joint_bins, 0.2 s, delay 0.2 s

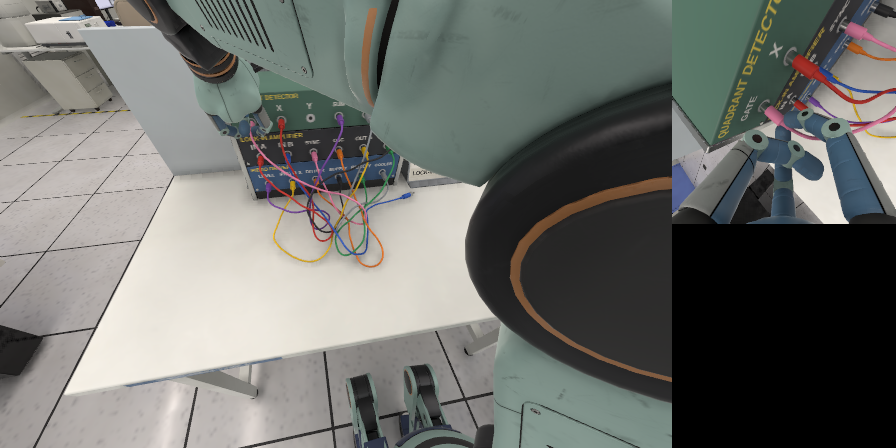R joints -45 10 64 -34 70 -134, 536 299 1074, 57 0 -82, -82 0 -57, 15, tips 0 28 101, 9 3 145, -8 4 145. Torso joints 36. Base. Head -9 49. Camera 96 198 1276, 65 -10 -75, -15 -99 0

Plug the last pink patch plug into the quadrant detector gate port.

128 128 128 128 128 128 15 128 128 128 135 131 131 121 131 131 128 128 128 128 128 128
